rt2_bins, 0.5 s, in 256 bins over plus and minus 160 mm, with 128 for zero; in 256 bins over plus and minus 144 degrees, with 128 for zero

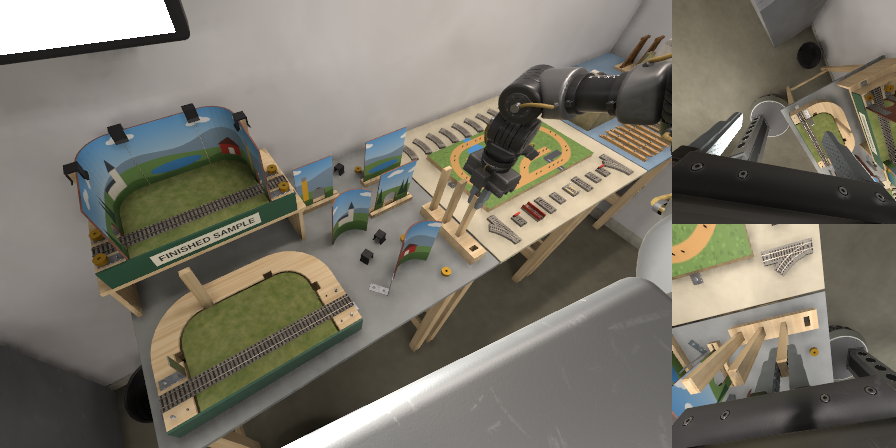R 477 -558 172, 0 1 -100, -99 -13 0, 12. L 330 401 498, 0 -1 -100, 82 -57 0, 110. Base. Head -23 52. Camera 119 -29 766, 57 -24 -79, -39 -92 0

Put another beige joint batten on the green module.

0 128 128 149 128 128 128 255 128 128 128 128 128 128 0 128 128 128 128 128
